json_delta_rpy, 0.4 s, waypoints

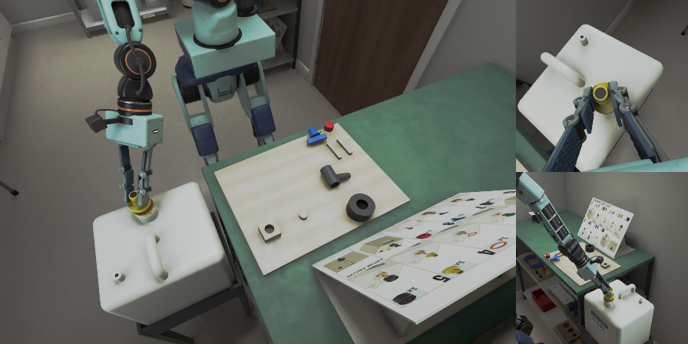R 437 -346 81, 46 -38 -80, -65 -76 -1, 24. Base. Camera 842 -203 597, -54 21 -81, 40 92 -3

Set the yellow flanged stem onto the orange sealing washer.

{"arm": {"position": {"x": -0.3, "y": 0.4, "z": -7.4}, "rotation": {"roll": -0.1, "pitch": 0.0, "yaw": 0.0}, "grip": 0.00}}
